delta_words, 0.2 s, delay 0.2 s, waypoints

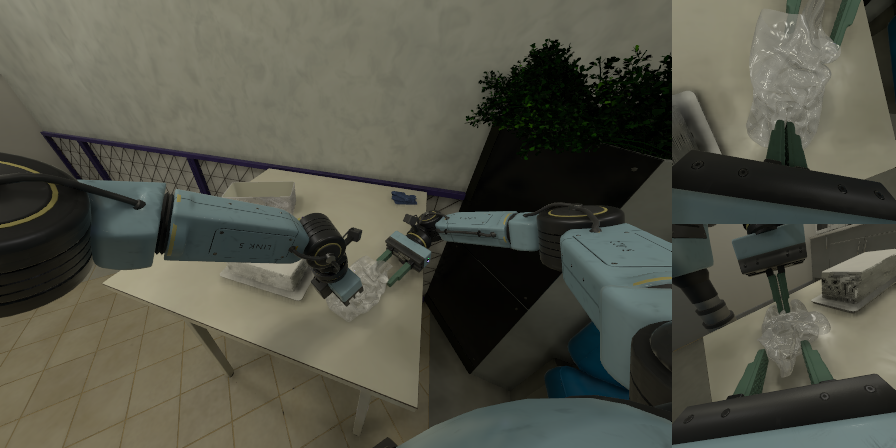R 120 447 381, -74 29 -60, -63 0 78, 46. L 18 440 311, 22 96 17, 63 -1 -78, 2. Camera 479, 0 60 80, 100 0 0

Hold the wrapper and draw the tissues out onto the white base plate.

R right 0 tipaway 1 L down 11 away 1 tipaway 0 open 14
